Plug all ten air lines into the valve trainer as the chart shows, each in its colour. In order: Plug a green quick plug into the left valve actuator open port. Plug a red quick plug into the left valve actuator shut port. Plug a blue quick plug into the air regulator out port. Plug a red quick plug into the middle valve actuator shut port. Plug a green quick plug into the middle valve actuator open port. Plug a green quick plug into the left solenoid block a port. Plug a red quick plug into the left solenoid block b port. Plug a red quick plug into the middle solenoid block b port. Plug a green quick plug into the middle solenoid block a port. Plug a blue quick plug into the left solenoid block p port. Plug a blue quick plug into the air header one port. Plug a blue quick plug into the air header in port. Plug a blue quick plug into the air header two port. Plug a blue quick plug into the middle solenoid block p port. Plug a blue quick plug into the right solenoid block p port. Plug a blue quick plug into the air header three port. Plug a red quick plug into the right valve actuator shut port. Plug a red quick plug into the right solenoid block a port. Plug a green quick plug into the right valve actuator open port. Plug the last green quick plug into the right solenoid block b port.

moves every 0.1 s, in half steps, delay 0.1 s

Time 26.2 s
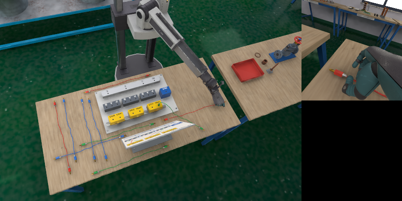C565 R674865422542590511532496405009t518528604i518568605m506536587r492532578l482532570e625815458

hold
R497500499502500499500
hold
hold
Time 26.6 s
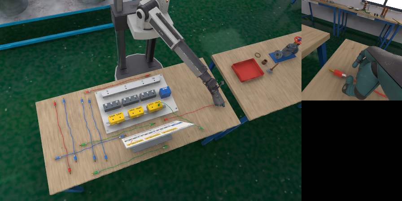C565 R674865421542590512532497405009t518528604i518568605m506536587r492532578l482532570e624815458

R515504505
R530510513
R532518512
R522522507
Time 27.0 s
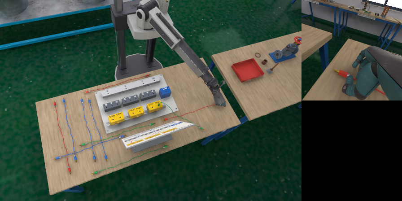C565 R679867423542590512532497405009t518528604i518568605m506536587r492532578l482532570e629817460

R512522504
R506520504500498500500
R503518501
R500514500
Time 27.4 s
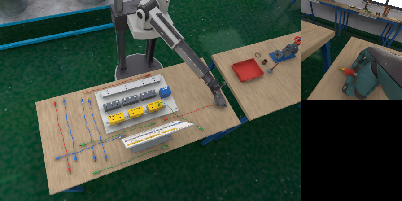C565 R681872424542590512533497406009t518528604i518568605m506536587r492532578l482532570e631821460

R499508498
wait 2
Rt500503501i500497500
Rt500505501i500495500
hold
